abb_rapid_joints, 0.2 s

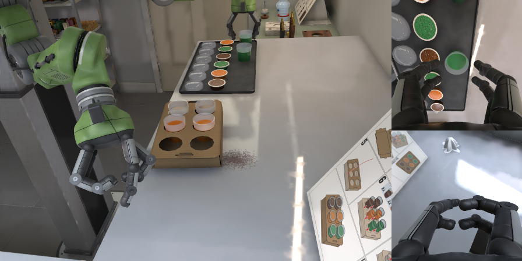R joints 36 -34 56 90 139 83 -91, 411 -527 181, 35 -61 -71, -87 -50 0, 0, tips 0 0 147, 18 11 108, -18 11 108, -18 -11 108. L joints 27 22 28 53 133 130 -74, 545 433 109, 0 0 -100, 100 1 0, 63, tips 19 40 146, 18 -40 146, -18 -39 146, -18 40 146. Torso joints 825. Base. Camera 618 -856 545, -20 80 -56, 98 17 -9
T_ROB_R: MoveAbsJ [36.5,-34.5,56.3,89.9,138.7,83.1,-90.7], vmax, fine, tool0;
T_ROB_R: g_MoveTo 0.0;
T_ROB_R: Set_thumb [0.4,0.0,146.6];
T_ROB_R: Set_index [18.4,11.2,108.4];
T_ROB_R: Set_middle [-18.4,11.2,108.2];
T_ROB_R: Set_ring [-18.4,-11.3,108.3];
T_ROB_L: MoveAbsJ [27.0,21.8,28.3,53.5,133.0,130.2,-73.5], vmax, fine, tool0;
T_ROB_L: g_MoveTo 63.4;
T_ROB_L: Set_thumb [18.8,39.9,146.3];
T_ROB_L: Set_index [18.4,-39.5,146.2];
T_ROB_L: Set_middle [-18.4,-39.1,146.0];
T_ROB_L: Set_ring [-18.4,40.1,146.1];
Set_torso [824.8];
Set_base [0.0,0.0,0.0];

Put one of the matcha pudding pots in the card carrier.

T_ROB_R: Set_thumb [0.5,-0.1,146.6];
T_ROB_R: Set_index [18.4,11.4,108.6];
T_ROB_R: Set_middle [-18.4,11.3,108.4];
T_ROB_R: Set_ring [-18.4,-11.4,108.2];
T_ROB_L: MoveAbsJ [27.0,22.2,27.1,53.3,134.0,128.6,-72.5], vmax, fine, tool0;
T_ROB_L: g_MoveTo 63.7;
T_ROB_L: Set_thumb [18.8,39.8,146.2];
T_ROB_L: Set_middle [-18.4,-39.4,146.0];
T_ROB_L: Set_ring [-18.4,40.5,146.1];
